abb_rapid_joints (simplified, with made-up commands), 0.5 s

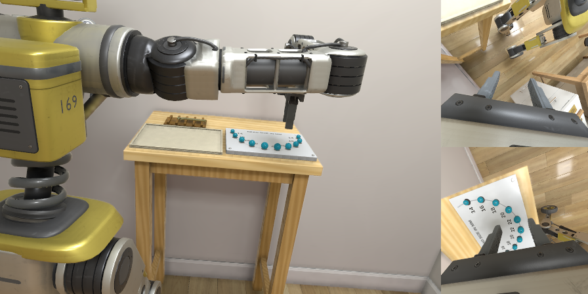R joints 120 83 -115 96 -86 94 -80, 386 -475 101, 0 0 -100, -100 -4 0, 56. L joints 94 40 -92 92 -61 102 -69, 386 161 105, -46 -11 -88, -75 58 32, 60. Torso joints 372. Base. Camera -505 -369 358, 92 9 -38, 13 -99 9
T_ROB_R: MoveAbsJ [119.7,83.0,-115.5,95.8,-86.3,93.7,-80.0], v10, fine, tool0;
T_ROB_R: g_MoveTo 55.9;
T_ROB_L: MoveAbsJ [93.8,40.2,-91.8,92.4,-61.0,101.7,-69.5], v10, fine, tool0;
T_ROB_L: g_MoveTo 60.4;
Set_torso [371.8];
Set_base [0.0,0.0,0.0];

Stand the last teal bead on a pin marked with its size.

T_ROB_R: MoveAbsJ [122.5,85.8,-112.2,102.8,-85.6,99.6,-75.2], v80, fine, tool0;
T_ROB_R: g_MoveTo 59.8;
Set_base [-0.1,0.0,0.0];
